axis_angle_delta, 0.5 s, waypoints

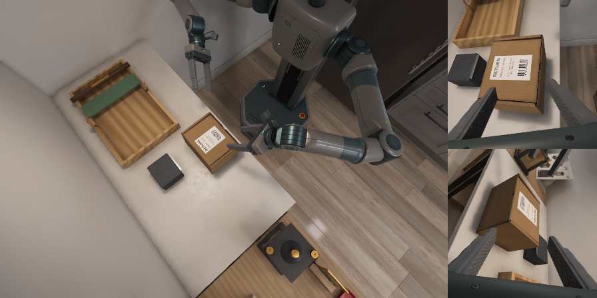R 584 -148 204, 59 69 -42, 64 -8 77, 90. L 659 127 223, 21 -64 -74, -98 -12 -17, 89. Base. Camera 928 314 1069, -22 -22 -95, -68 73 -1

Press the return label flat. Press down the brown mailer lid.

right position: 0.0 -0.1 0.0; rotation: -0.29 -0.95 0.12 0.1
left position: 0.0 0.1 0.0; rotation: 0.18 0.55 -0.82 0.2
base: 0.0 0.0 0.0
